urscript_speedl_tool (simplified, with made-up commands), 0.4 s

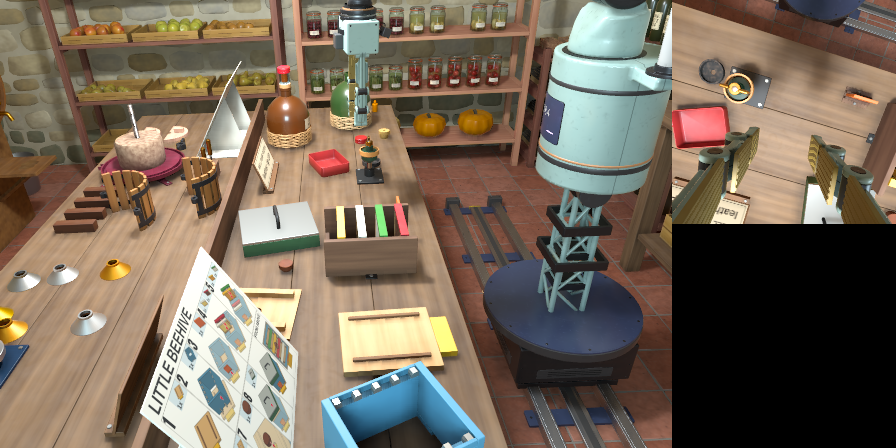R 39 461 1379, -3 100 0, 17 0 -98, 66. Base. Camera 706, -2 50 86, 100 4 0

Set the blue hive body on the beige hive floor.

speedl(in_tool([-0.033, 0.214, 0.030, -0.02, -0.13, -0.17]), a=5)
rq_move(159)
set_base([0.000, 0.000, 0.000])
